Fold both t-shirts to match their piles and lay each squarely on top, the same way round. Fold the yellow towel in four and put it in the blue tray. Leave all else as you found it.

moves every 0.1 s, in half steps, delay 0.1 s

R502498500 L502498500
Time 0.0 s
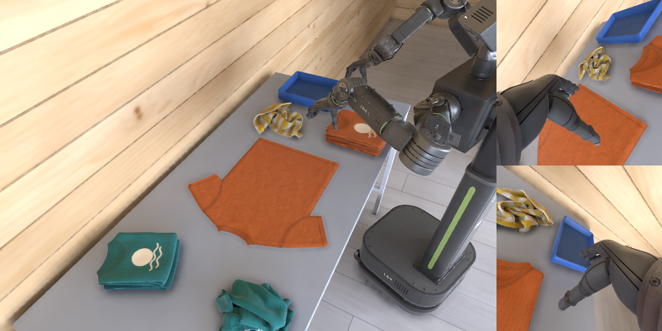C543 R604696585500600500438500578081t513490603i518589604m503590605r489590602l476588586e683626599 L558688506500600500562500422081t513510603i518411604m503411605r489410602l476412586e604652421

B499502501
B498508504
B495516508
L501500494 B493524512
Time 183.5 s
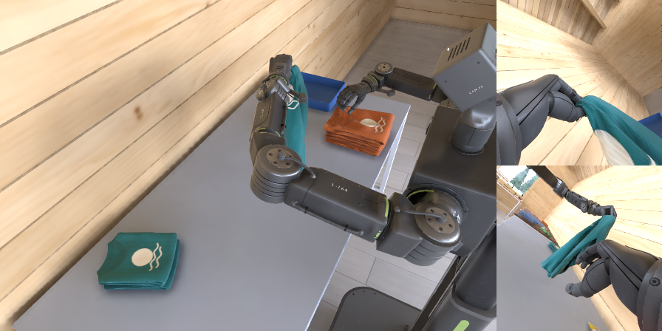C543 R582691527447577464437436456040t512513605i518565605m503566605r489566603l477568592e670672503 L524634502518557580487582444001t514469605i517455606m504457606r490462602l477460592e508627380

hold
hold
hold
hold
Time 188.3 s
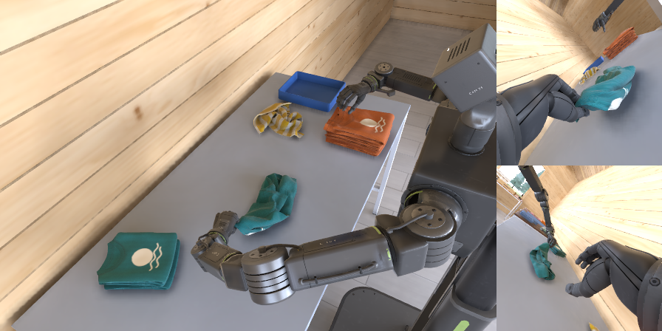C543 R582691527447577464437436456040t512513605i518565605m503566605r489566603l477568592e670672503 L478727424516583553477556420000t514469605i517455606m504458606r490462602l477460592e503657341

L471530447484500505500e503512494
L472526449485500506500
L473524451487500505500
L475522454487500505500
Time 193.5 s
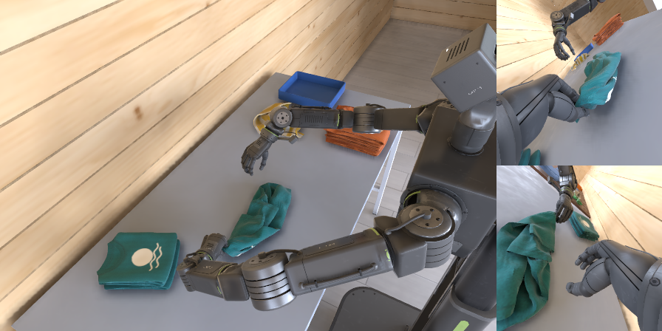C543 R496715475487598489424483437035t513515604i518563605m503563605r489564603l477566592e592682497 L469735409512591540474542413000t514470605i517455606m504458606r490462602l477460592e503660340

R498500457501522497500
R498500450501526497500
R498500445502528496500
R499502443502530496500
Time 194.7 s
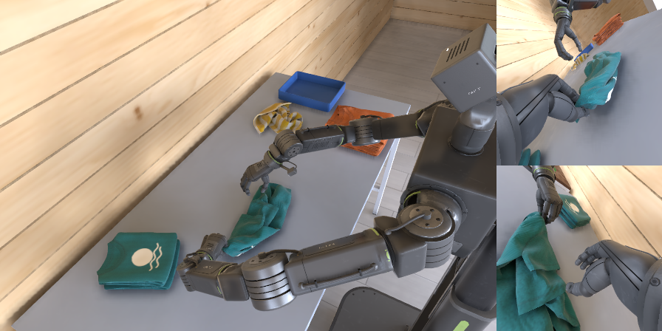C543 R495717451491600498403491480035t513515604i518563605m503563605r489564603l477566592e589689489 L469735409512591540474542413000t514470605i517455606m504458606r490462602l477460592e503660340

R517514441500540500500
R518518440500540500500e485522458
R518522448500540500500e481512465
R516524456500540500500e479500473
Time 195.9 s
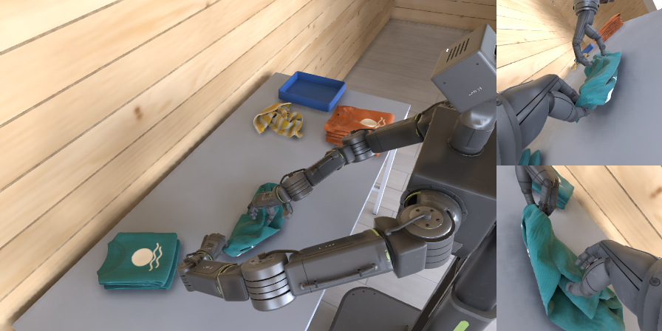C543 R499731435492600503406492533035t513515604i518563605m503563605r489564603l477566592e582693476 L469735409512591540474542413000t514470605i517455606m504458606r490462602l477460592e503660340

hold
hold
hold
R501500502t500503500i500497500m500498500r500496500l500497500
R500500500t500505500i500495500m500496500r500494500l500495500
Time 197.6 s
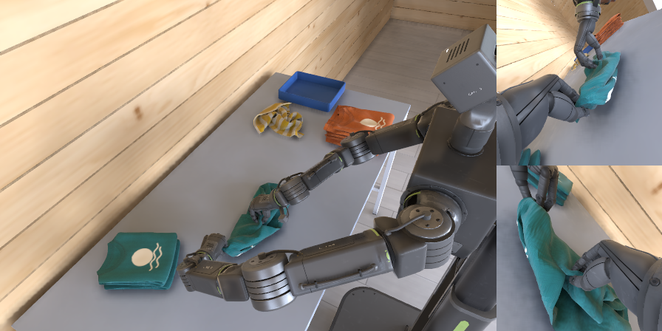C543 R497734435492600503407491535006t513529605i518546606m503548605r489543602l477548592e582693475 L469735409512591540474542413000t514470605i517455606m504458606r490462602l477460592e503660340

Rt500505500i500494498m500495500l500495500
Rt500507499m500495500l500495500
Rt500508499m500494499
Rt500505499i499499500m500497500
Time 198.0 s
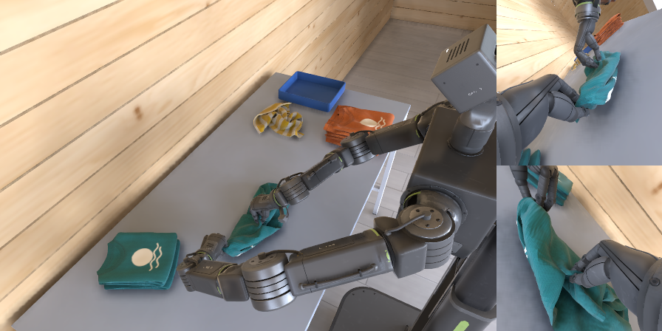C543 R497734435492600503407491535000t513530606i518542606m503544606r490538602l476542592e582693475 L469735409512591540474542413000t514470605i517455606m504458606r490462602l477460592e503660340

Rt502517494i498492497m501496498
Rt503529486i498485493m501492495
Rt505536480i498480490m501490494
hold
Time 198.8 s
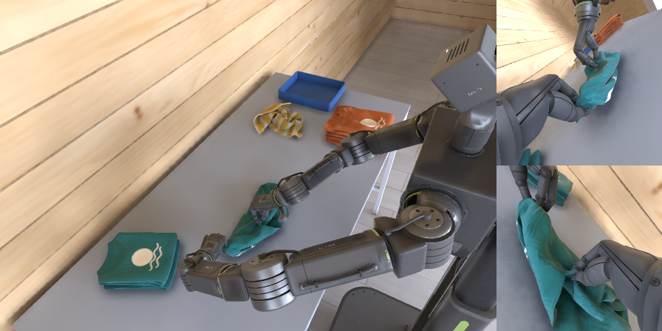C543 R497733435492600504407491535000t512535605i518543606m501542606r490538602l476540592e582693475 L469735409512591540474542413000t514470605i517455606m504458606r490462602l477460592e503660340

R508456490t505532482e486476511
R511452487e468440528
R513454483e455412538
R517456481e451396538
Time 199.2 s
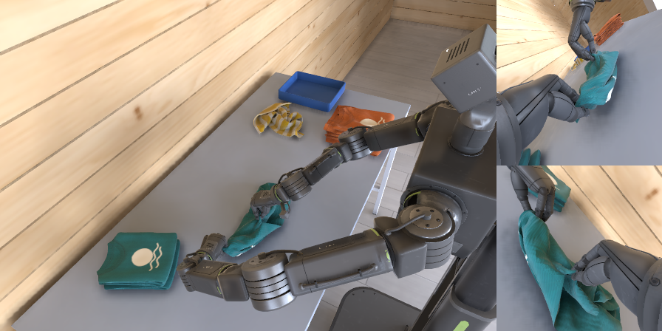C543 R498726433491600503407491534000t512535605i518543606m501542606r490538602l476540592e580690476 L469735409512591540474542413000t514470605i517455606m504458606r490462602l477460592e503660340

R520462479e453398527
R522464478e459406517
R521470476e466422506
R516480484e478446502
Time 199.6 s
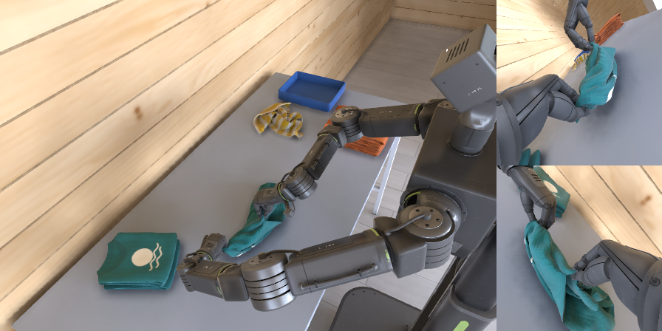C543 R500720430491600504407490535000t512536604i518543606m501543606r490538602l476540592e572674482 L469735409512591540474542413000t514470605i517455606m504458606r490462602l477460592e503660340

R511488491499500498500e487470498
hold
R504498500
hold
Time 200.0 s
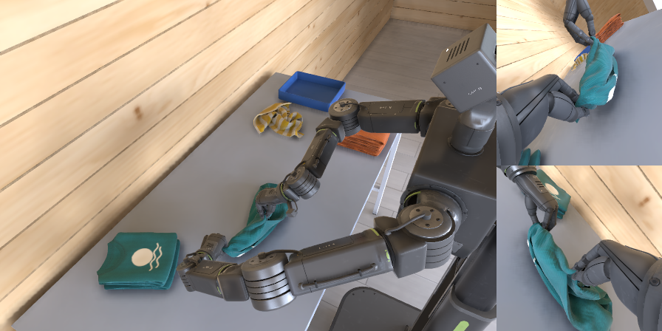C543 R502719428492600503407491535000t511536604i518543606m501543606r490538602l476540592e569667482 L469735409512591540474542413000t514470605i517455606m504458606r490462602l477460592e503660340

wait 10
R504496500
R509488492499494498500e495480503
R516478484500486496500e490460506
R522470475499478494500e486440508
R529470471498474492500e488438507
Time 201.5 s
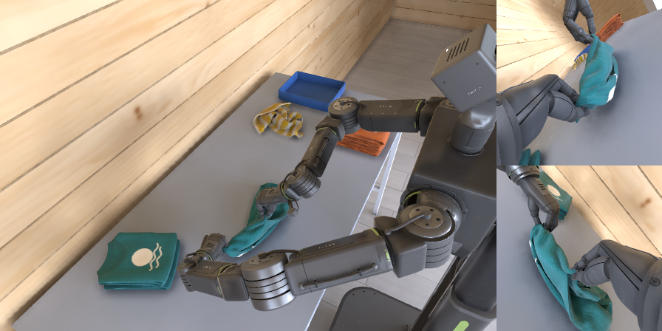C543 R503717427493600503406492532000t511536604i518543606m501543606r490538602l476540592e569665482 L469735409512591540474542413000t514470605i517455606m504458606r490462602l477460592e503660340

R532472467497472490500e490438506
R534478466498472489500e490440503
R534488466497472488500e491456496
R534496466498474489500e494472497
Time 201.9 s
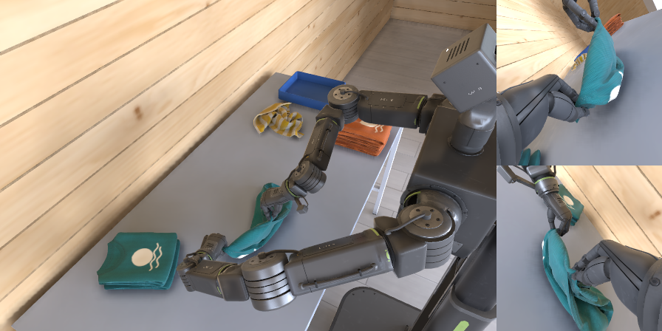C543 R507713422497600501402497518000t512536604i518543606m501543606r490538602l476540592e567655483 L469735409512591540474542413000t514470605i517455606m504458606r490462602l477460592e503660340

R534506466498476489500
R534514466498478489500
R532522467498480489500
R530530468499482491500
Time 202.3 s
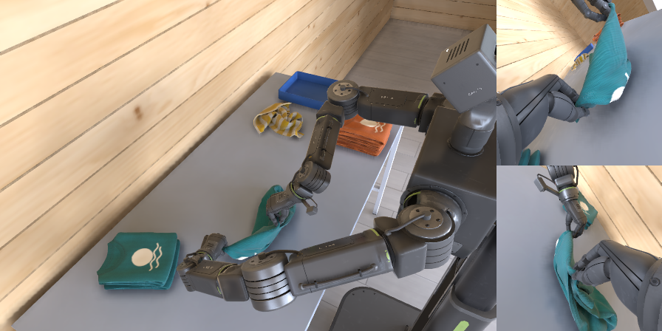C543 R512714416503600501400503504000t512536604i518543606m501543606r490538602l476540592e566652483 L469735409512591540474542413000t514470605i517455606m504458606r490462602l477460592e503660340

R528536472499484491500
R522536475500486493500
R518526483500490496500
hold
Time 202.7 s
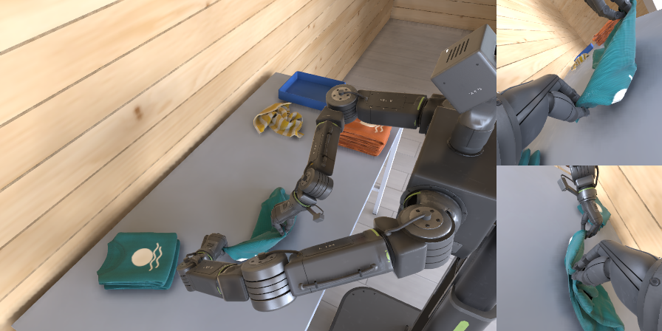C543 R516719411508600501400508495000t512536604i518543606m501543606r490538602l476540592e565655481 L469735409512591540474542413000t514470605i517455606m504458606r490462602l477460592e503660340

R508504498499498498500
hold
hold
hold
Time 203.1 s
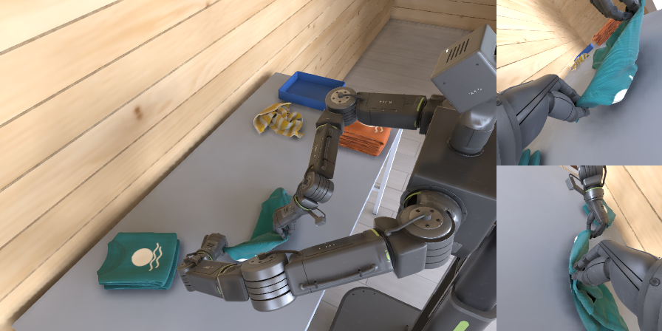C543 R517721410509600501401509492000t512536604i518543606m501543606r490538602l476540592e565656480 L469735409512591540474542413000t514470605i517455606m504458606r490462602l477460592e503660340

R502500503t505526486i498484493m503493496r499503501l499503501
R503500505t502505497i500504501m502506500r498515502l497514503
R502498508t501477501i500523501m501524500r498531502l498527502
Rt501468501i499527500m501530500r500531499l501528499
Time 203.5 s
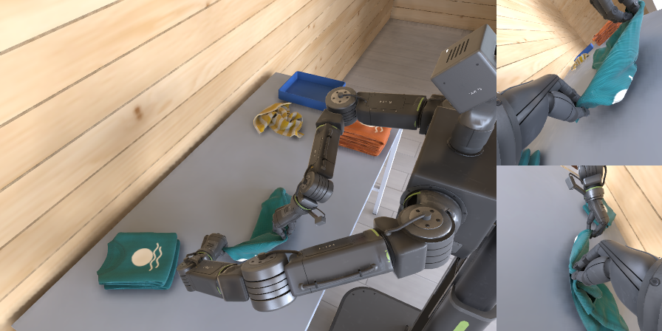C543 R517721410509600501401509492000t512537604i518548607m503547606r488547604l474548594e565656480 L469735409512591540474542413000t514470605i517455606m504458606r490462602l477460592e503660340

R502498508t500467500i499522498m501524499l502520497
R501498506t500483499i500513498r502509498l502509498
R501500506t500495499m500503499r501504499l502506498
R501498506l501506498
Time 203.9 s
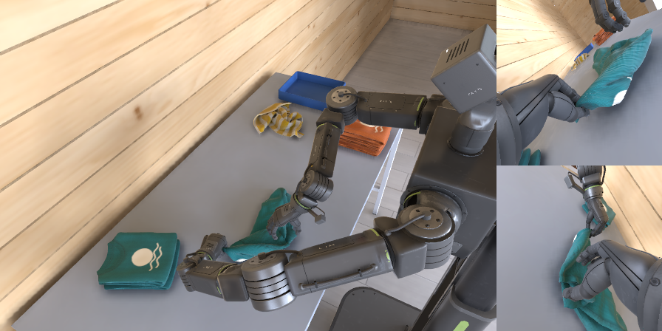C543 R517721411509600501401509492057t513504605i518573606m504574605r489573603l476571593e566656481 L469735409512591540474542413000t514470605i517455606m504458606r490462602l477460592e503660340

R502498508
R505496509
R514490515495504503500
R522480522489508504500 L504494500
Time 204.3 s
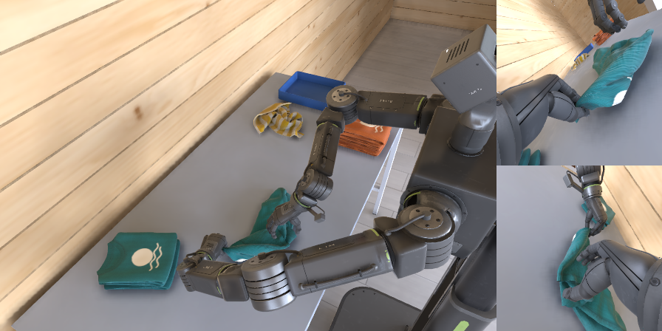C543 R517721413509600501401509492057t513505604i518574605m503574605r490575602l478573592e566656482 L469735409512591540474542413000t514470605i517455606m504458606r490462602l477460592e503660340

R530474531484510505500e533496548 L508480502504500500500
R534468538482512506500e541492557 L512462505506498499500
R536466541481514507500e548494562 L517446506508498498500
R538464545479516508500e555498562 L519438505510498497500
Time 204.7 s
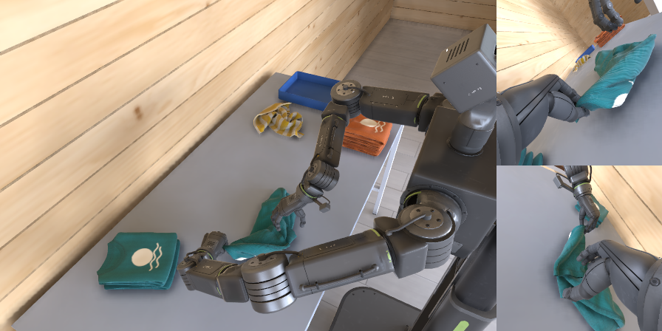C543 R521717417506600492400505497057t513505604i518574605m503574605r490575602l478573592e571655489 L470732409512590542475544414000t514470605i517455606m504458606r490462602l477460592e503658338

R537462548477516509500e562496566 L520432507512498497500
R537462548476516507500e568500564 L521428508512498497500
R535460551475516508500e574500563 L524426509514498496500
R536460553474516506500 L525422511514498496500
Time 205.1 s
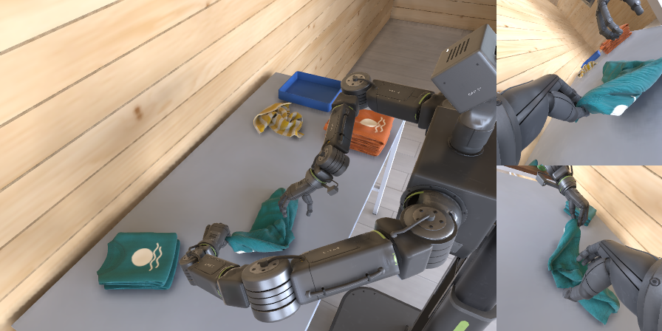C543 R527711424500598479400501506057t513505604i518574605m503574605r490575602l478573592e580655499 L473721411513587548477550416000t514470605i517455606m504458606r490462602l477460592e504653332

R535458559472516507500 L527420510514498496500
R534456561472516507500 L528416512513498495500
R531454565472518507500 L529414511513498495500
R529454569470518508500 L530412512511498496500
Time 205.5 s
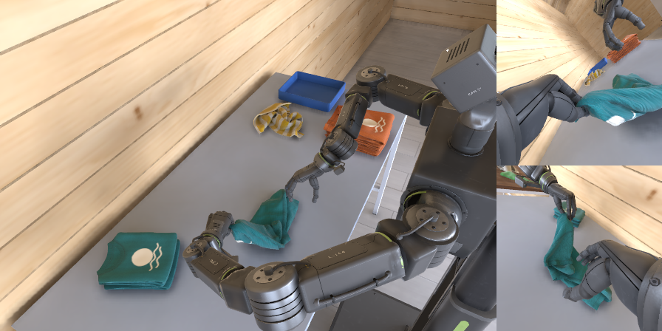C543 R532704433493593465401499515057t513505604i518574605m503574605r490575602l478573592e594655509 L476708413514583554479556420000t514469605i517455606m504458606r490462602l477460592e506648325

R527454570470518508500 L531412514512498497500
R527456573470516508500e611482534 L532410516512498497500
R523454575470516508500 L533410517512500497500e512472477
R520456574470518508500 L535410516512500497500e511470479
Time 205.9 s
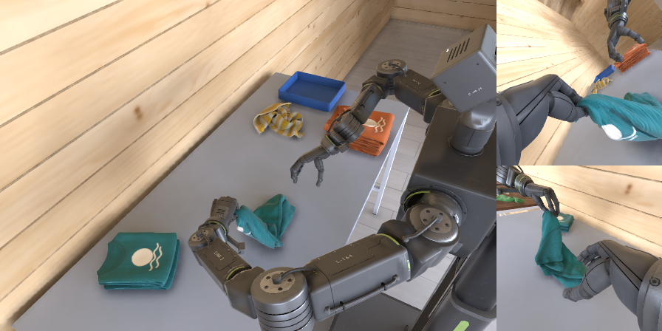C543 R535696444485586451403497525057t513505604i518574605m503574605r490575602l478573592e612654516 L481694415514579560481561423001t514469605i517455606m504457606r490462602l477460592e508643319

R519456575468518509500 L536410518512500497500
R518458573468518509500 L536408518512498497500
R517460571470518508500 L536408518511498496500
R515462568470516508500 L536408518511498496500
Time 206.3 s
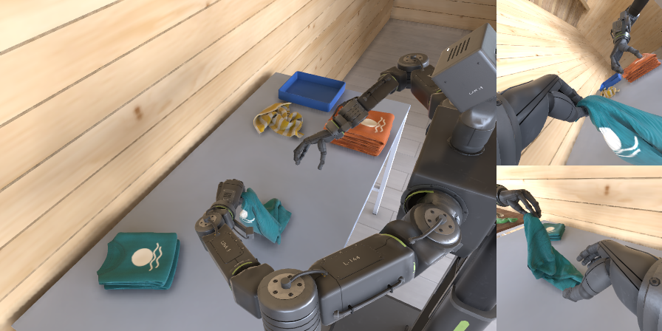C543 R538689455476575439406498535057t513505604i518574605m503574605r490575602l478573592e629650519 L486680418515575565483567427001t514469605i517455606m504457606r490462602l477460592e510638315

R513466565470514508500 L535408516513498495500
R511468561469512511500 L535408516514500496500
R511470558470510513500 L532408516512500497500
R510472557471510515500 L531410514512500497500
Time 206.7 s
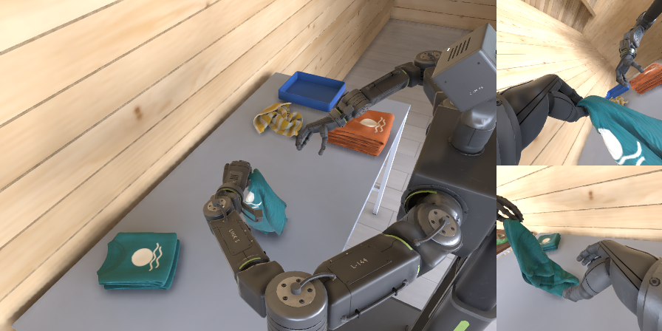C543 R539683466467563429409500542057t513505604i518574605m503574605r490575602l478573592e642648519 L492665421516570570485572432001t514469605i517455606m504457606r490462602l477460592e512635312

R508474553472508516500 L530410515511500498500
R505476553474508515500 L527410514511500498500
R503478549473506514500 L526412513510500497500e505470501
R501480548475506513500 L524414514508500498500
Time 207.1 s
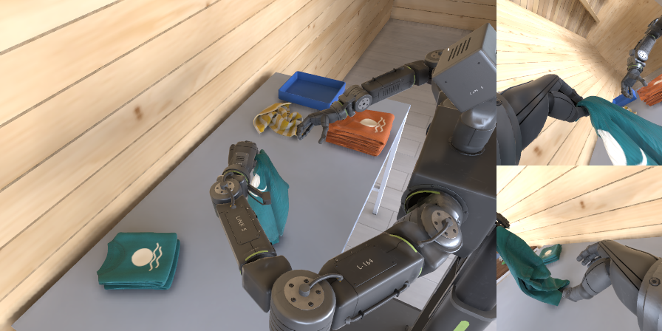C543 R540679474460548422411500546057t513505604i518574605m503574605r490575602l478573592e649647517 L496650424516566574486575436001t514469605i517455606m504457606r490462602l477460592e514632311

R500482544476506514500 L523416512508500498500
R501484541478506513500 L523418512508500498500
R501486537479506512500 L522422510509500499500
R500486532481506511500 L521424508509500499500
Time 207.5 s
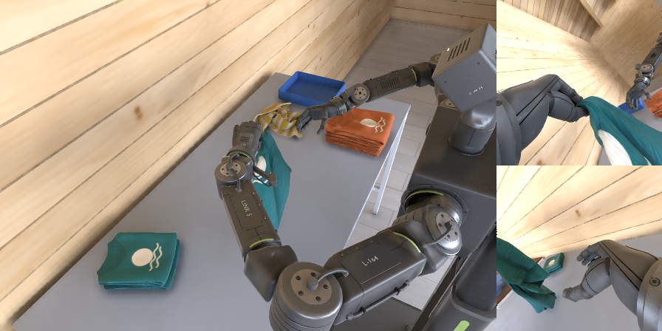C543 R540676481454535418413500549057t513505604i518574605m503574605r490575602l478573592e653649516 L500637426517562576487578439001t514469605i517455606m504457606r490462602l477460592e515627311

R500488523486504508500 L518428508508500498500
L518430508508500498500
L517434509
L516440507506500499500
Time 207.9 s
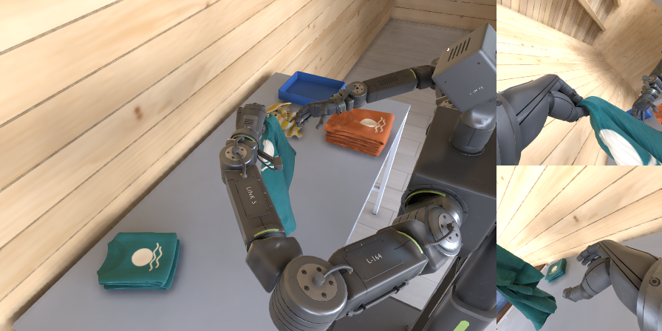C543 R540674485451527417414500550057t513505604i518574605m503574605r490575602l478573592e655652515 L502625428518559579487581442001t514469605i517455606m504457606r490462602l477460592e515623311

L511458503
L507476500
hold
hold
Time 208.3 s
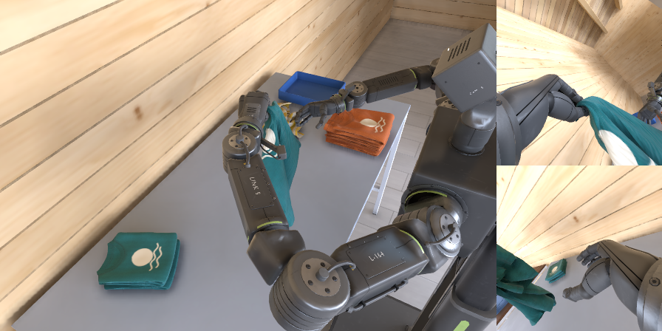C543 R540674485451526417414500550057t513505604i518574605m503574605r490575602l478573592e655652515 L504619429518558580488582444001t514469605i517455606m504457606r490462602l477460592e516621312

hold
hold
hold
hold
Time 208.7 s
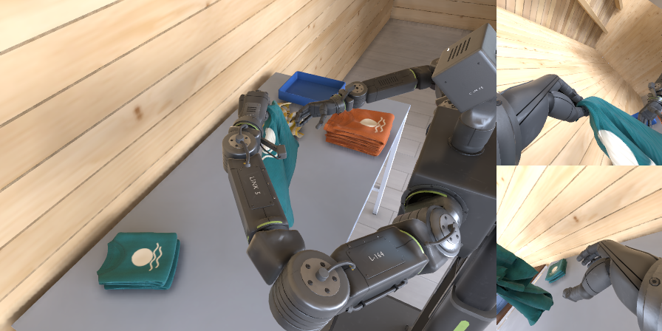C543 R540674485451526417414500550057t513505604i518574605m503574605r490575602l478573592e655652515 L504619429518557580488582444001t514469605i517455606m504457606r490462602l477460592e516621312

R502500496
hold
hold
hold
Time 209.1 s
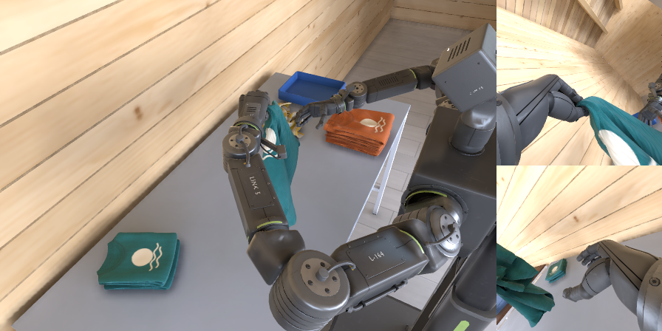C543 R540674485451526417414500550057t513505604i518574605m503574605r490575602l478573592e655652515 L504619429518557580488582444001t514469605i517455606m504457606r490462602l477460592e516621312

R502498499
hold
hold
hold
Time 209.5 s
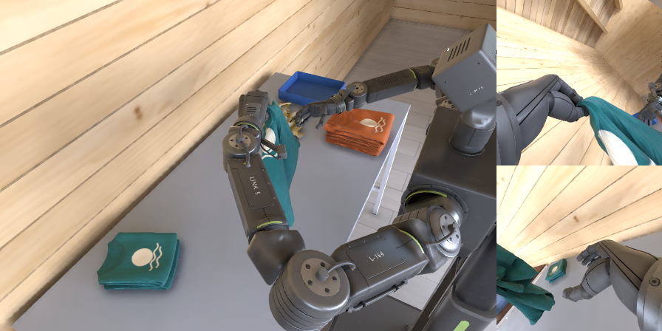C543 R540674485451526417414500550057t513505604i518574605m503574605r490575602l478573592e655652515 L504619429518557580488582444001t514469605i517455606m504457606r490462602l477460592e516621312

hold
hold
hold
hold
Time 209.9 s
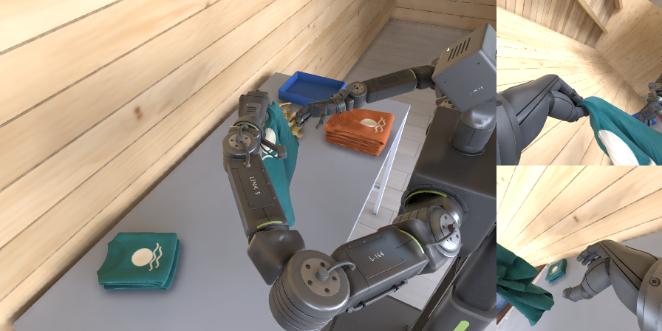C543 R540674485451526417414500550057t513505604i518574605m503574605r490575602l478573592e655652515 L504619429518557580488582444001t514469605i517455606m504457606r490462602l477460592e516621312

hold
hold
hold
hold
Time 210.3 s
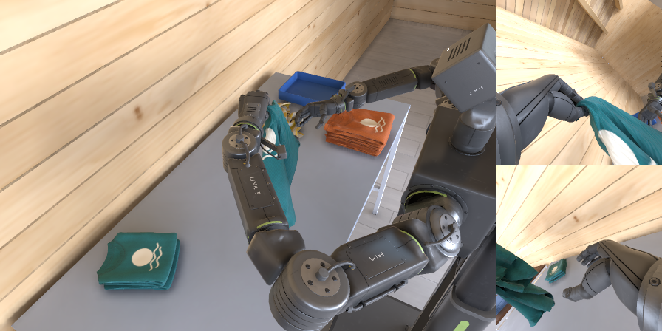C543 R540674485451526417414500550057t513505604i518574605m503574605r490575602l478573592e655652515 L504619429518557580488582444001t514469605i517455606m504457606r490462602l477460592e516621312

hold
hold
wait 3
R496498493498498501500 L501498497500504500500
R490498487497494502500 L501498497500510500500
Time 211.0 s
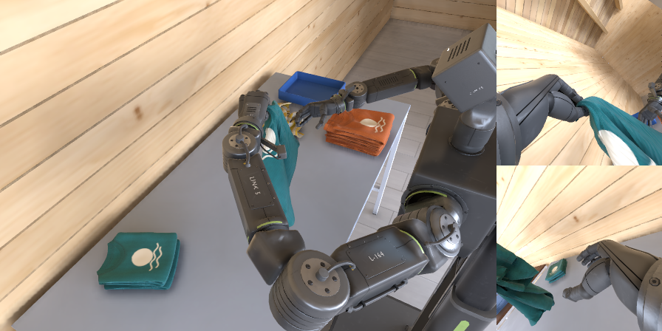C543 R540674485451526417414500550057t513505604i518574605m503574605r490575602l478573592e655652515 L504619429518557580488582444001t514469605i517455606m504457606r490462602l477460592e516621312

R485496483495492503500 L499500498500514500500
R483496480495490503500 L500500500500516500500
R481494479492488502500 L500500500500518500500
R480496477492488502500e467530503 L502498499500520500500
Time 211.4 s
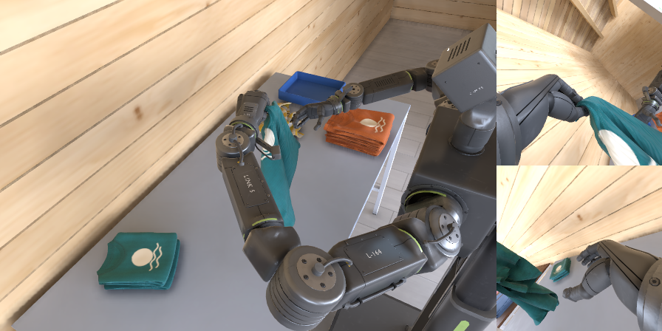C543 R537674482455524414411500546057t513505604i518574605m503574605r490575602l478573592e652654516 L504619429524558578484582445001t514469605i517455606m504457606r490462602l477460592e515621314

R479496475492488502500e466534501 L502498499502520499500
R479496475493488504500e466532501 L499498498502520499500
R478494474493488504500e465534500 L499498498500522500500
R477494472492486502500e461532500 L500500500500522500500
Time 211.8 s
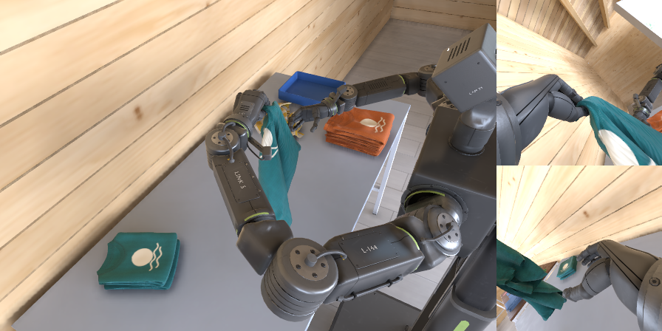C543 R534673479461519410408501540057t513505604i518574605m503574605r490575602l478573592e647659516 L504619429533557575478582447000t514469605i517455606m504457606r490462602l477460592e513620317

R475494473492486502500e460534498 L500500500500524500500
R475494473492486502500e459534497 L500500500500524500500
R475496473492486502500e458536495 L500498500500524500500
R475494473493486504500 L502498499500522500500
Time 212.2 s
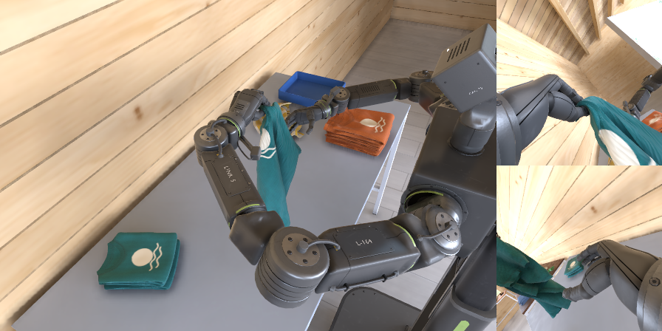C543 R530672474468515406405501532057t513505604i518574605m503574605r490575602l478573592e641664516 L504619429542557570471582451000t515469605i517455606m504457606r490462602l477460592e511620322

R475496473493486504500 L502498499500522500500
R477494472493486504500 L502498499500522500500
R478496474492486502500e458534488 L500498500500522500500
R478496474492488502500e459538485 L500498500500520500500
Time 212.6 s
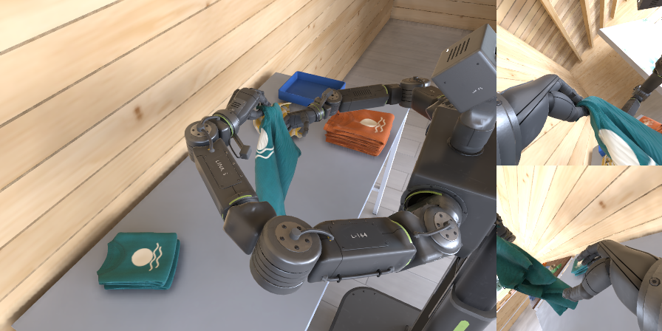C543 R525671470476510404403501525057t513505604i518574605m503574605r490575602l478573592e634669515 L504619429551557564465582454000t515469605i517455606m504457606r490462602l477460592e509620328

R480496477492488502500 L500500500500520500500
R480496477492490502500 L502500499500518500500
R482496478494490501500 L503498501501518502500
R484496481495492503500 L503498501500516500500
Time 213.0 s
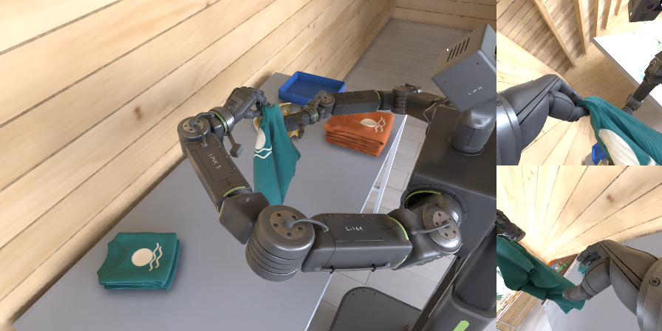C543 R522671466482506402402500518057t513505604i518574605m503574605r490575602l478573592e628674513 L504619429557557558460582459000t515469605i517455606m504457606r490462602l477460592e507620333

R490496487497494502500
hold
hold
hold
